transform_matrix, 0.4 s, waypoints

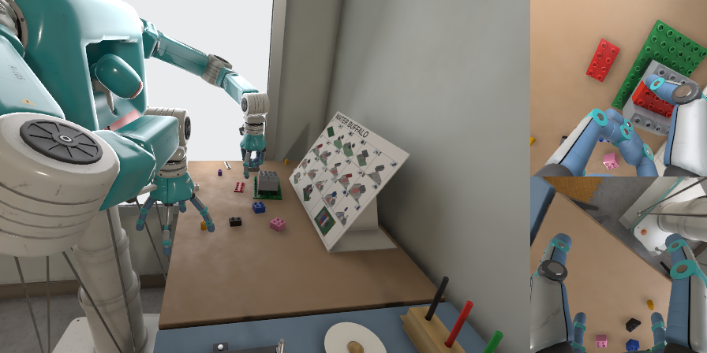R 273 -201 111, 0 1 -100, 0 100 1, 126, tips 0 -73 123, 72 0 123, 0 72 123, -72 0 123. L 438 169 84, 0 -1 -100, 36 93 0, 83, tips 0 48 123, -17 0 79, 0 -48 123, 11 0 102. Base. Camera 410 -724 478, 7 90 -42, 100 -5 6
right matrix: -1.000 0.001 0.000 0.273 0.001 1.000 0.009 -0.201 0.000 0.009 -1.000 0.111; gripper: 0.126; thumb: 0.000 -0.073 0.123; index: 0.072 0.000 0.123; middle: 0.000 0.072 0.123; ring: -0.072 0.000 0.123
left matrix: -0.934 0.356 0.005 0.438 0.356 0.934 -0.006 0.169 -0.007 -0.004 -1.000 0.084; gripper: 0.083; thumb: 0.000 0.048 0.123; index: -0.017 0.000 0.079; middle: 0.000 -0.048 0.123; ring: 0.011 0.000 0.102
base: 0.000 0.000 0.000

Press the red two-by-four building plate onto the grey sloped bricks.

left matrix: -0.992 -0.125 0.000 0.421 -0.125 0.992 -0.008 0.159 0.001 -0.008 -1.000 0.077; index: -0.017 0.000 0.080; ring: 0.014 0.000 0.099
